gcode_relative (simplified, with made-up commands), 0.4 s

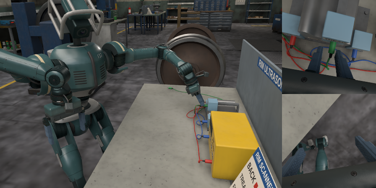R 388 -284 203, 0 0 -100, 0 -100 0, 110. L 480 455 103, 39 27 -88, 55 -84 -1, 27. Base. Camera 1073 -591 633, -66 65 -38, 71 71 -2

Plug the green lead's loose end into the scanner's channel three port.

T2 G91 G1 X-50.9 Y20.6 Z11.8 A0.0 B-0.1 C11.3 S27.3
